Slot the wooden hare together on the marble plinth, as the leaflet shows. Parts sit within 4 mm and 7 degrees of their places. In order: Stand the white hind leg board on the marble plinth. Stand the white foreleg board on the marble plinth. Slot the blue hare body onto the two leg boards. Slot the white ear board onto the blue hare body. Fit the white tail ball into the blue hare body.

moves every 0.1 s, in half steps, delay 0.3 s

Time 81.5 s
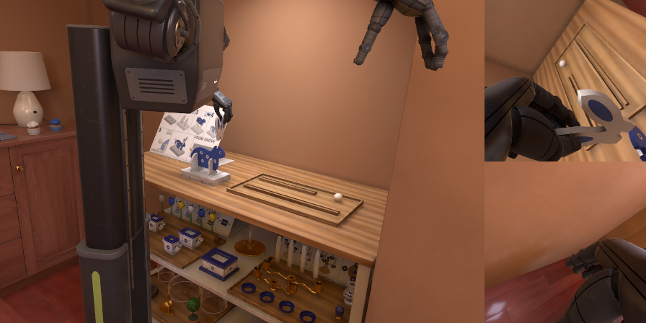C517 R559500383500600500599500488081t513490603i518589604m503590605r489590602l476588586e477442340 L487567608511597523414498550003t512469604i520453606m506453605r492466548l482466543e427524547

hold
hold
hold
hold
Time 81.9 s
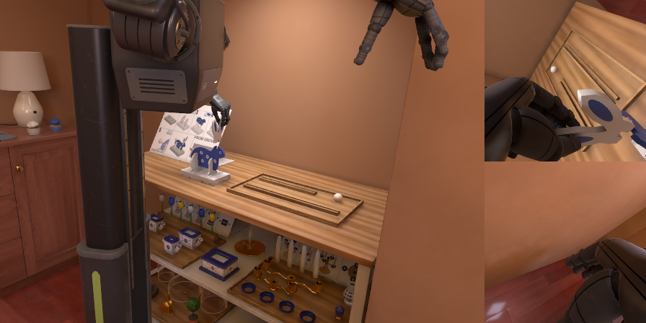C517 R560500383500600500599500488081t513490603i518589604m503590605r489590602l476588586e477442340 L486571611513597522419497559003t513469604i520453606m506453605r492465547l482465543e430521552

L498502499498500499500
L498506499494502495500e504496505
L496510499494502493500
L498512501e502494506
L498514501497500497500e502496506
L499514498e501496504
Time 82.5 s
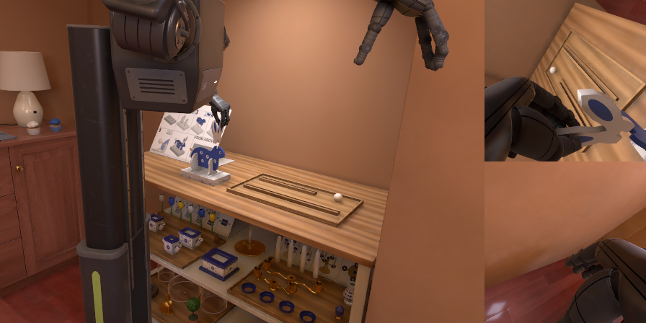C517 R559500383500600500599500488081t513490603i518589604m503590605r489590602l476588586e477442340 L486571611514597521420498559003t513469604i520453606m506453605r492465547l481465542e430521553

L499512498e501498502
L499512498
L499514498
L499514498
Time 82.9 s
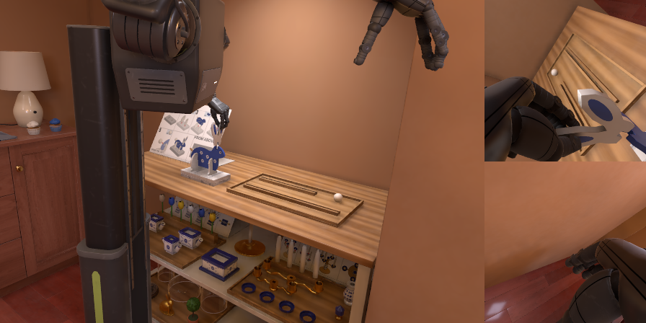C517 R559500383500600500599500488081t513490603i518589604m503590605r489590602l476588586e477442340 L485574611516597519420501560003t513469604i520453606m506453605r492465547l481465542e431521554

L499514498
L500514500
L500514500
L499514498
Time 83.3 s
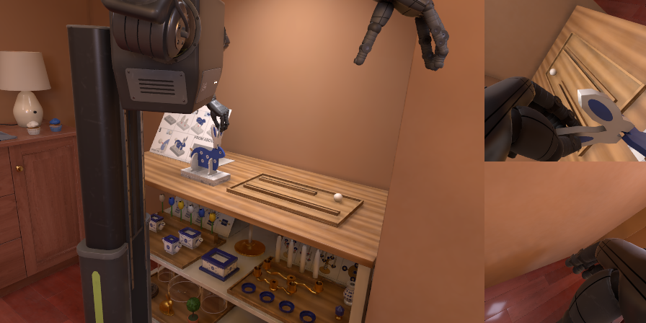C517 R559500383500600500599500488081t513490603i518589604m503590605r489590602l476588586e477442340 L485576611516597519420502560003t513469604i520453606m506453605r492465547l481465542e431521554

L499514498
L499512498
L499512498
L499512498
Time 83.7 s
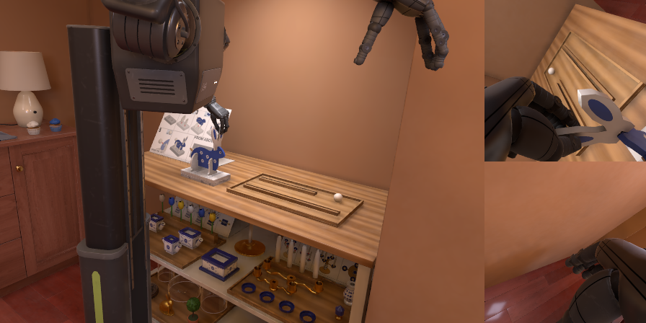C517 R559500383500600500599500488081t513490603i518589604m503590605r489590602l476588586e477442340 L486579611516597519420502560003t513469604i520453606m506453605r492465547l481465542e432522554

L499512498
hold
hold
hold
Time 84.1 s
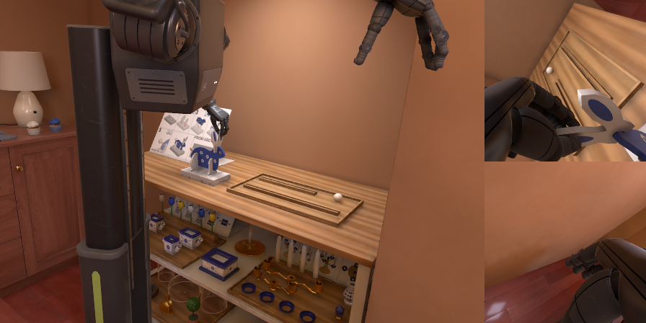C517 R559500383500600500599500488081t513490603i518589604m503590605r489590602l476588586e477442340 L486581611516597519420502560003t513469604i520453606m506453605r492465547l481465542e432523554

Lt502490497i499505498m499505498
L498498499t500499500i500501500m500501500
Lt500501500i500499500m500499500
L498496499t500501500i500498500m500498500
L496480495t500501500i500498500m500498500
L493456491t500502500i500497500m500497500
